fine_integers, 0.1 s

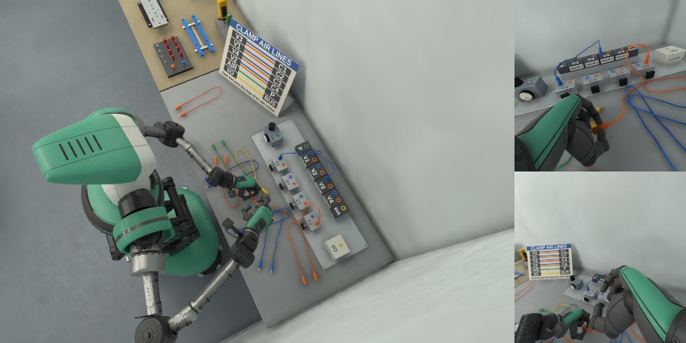R 411 -259 321, 7 70 -71, 98 10 19, 12, tips 18 27 106, 18 66 108, 6 43 74, -10 40 66, -22 39 60. L 449 -160 42, 5 -44 -90, -99 -10 0, 1, tips 18 -34 107, 19 -56 109, 6 -45 63, -10 -43 56, -22 -42 51. Base. Camera 283 -551 1425, 16 33 -93, 90 -43 0
41061,-25939,32072,-16431,-19676,-8725,1242,1771,2726,10639,1764,6619,10808,629,4318,7376,-963,3991,6587,-2170,3882,5954,44922,-16018,4194,20711,-18742,4908,103,1779,-3435,10712,1888,-5557,10905,647,-4519,6255,-1016,-4311,5605,-2182,-4198,5103,0,0,0

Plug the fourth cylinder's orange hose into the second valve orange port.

41057,-25936,32059,-16429,-19675,-8725,1301,1769,2721,10639,1764,6608,10809,640,4330,7376,-964,3994,6591,-2153,3925,5919,44206,-17708,2962,20215,-19058,4704,0,2079,-5735,9112,2388,-3357,9205,648,-4518,6264,-1027,-4318,5597,-2137,-4195,5112,-5,2,3
